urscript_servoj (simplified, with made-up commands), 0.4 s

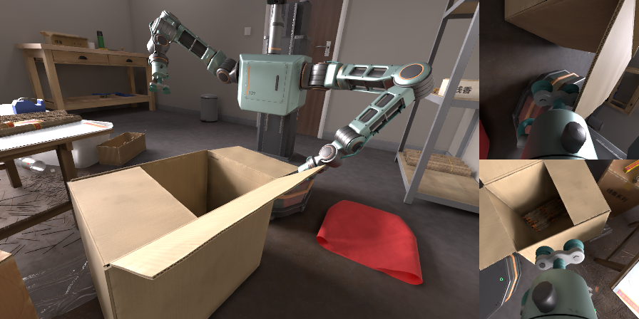R joints 145 47 39 115 38 -18 97, 551 -244 656, 39 36 -85, 85 -49 18, 40. L joints 101 63 30 118 10 -16 124, 369 247 351, 1 -71 -70, -18 -69 70, 40. Torso joints 236. Camera 1178 449 751, -82 -44 -37, -49 87 5
right: servoj([2.5357, 0.8214, 0.6862, 2.0027, 0.6617, -0.3067, 1.6938])
right: rq_move(0)
left: servoj([1.7605, 1.1063, 0.5227, 2.0548, 0.1729, -0.2844, 2.1656])
left: rq_move(0)
set_torso([0.236])

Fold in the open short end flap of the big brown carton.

right: servoj([2.5371, 0.8213, 0.6864, 2.0023, 0.6626, -0.3078, 1.6941])
left: servoj([2.1277, 1.3271, 0.5434, 2.2843, 0.4557, -0.2325, 2.3851])
